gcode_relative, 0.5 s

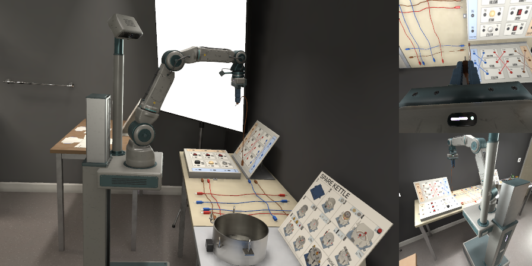R 553 142 460, 9 2 -100, -5 100 1, 11. Base. Camera 170 -1601 683, 11 97 -23, 99 -9 7

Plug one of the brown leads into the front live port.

G91 G1 X-31.7 Y29.3 Z13.0 A-0.2 B-0.2 C-0.2 S0.1
